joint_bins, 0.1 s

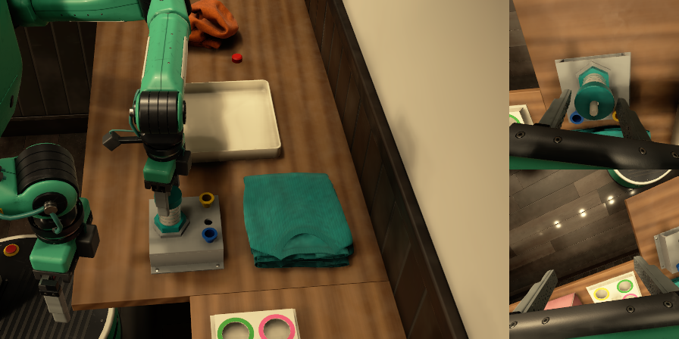R joints -6 122 17 107 123 -89 24, 464 -455 266, 0 0 -100, 0 100 0, 110. L joints 101 -4 -90 79 -80 91 -101, 535 -161 133, 1 0 -100, 6 100 0, 64. Torso joints 596. Base. Camera 758 -985 1077, -5 69 -72, 99 11 3

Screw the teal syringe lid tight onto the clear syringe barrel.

128 128 128 128 128 128 128 255 129 129 127 130 129 125 165 149 128 128 128 128
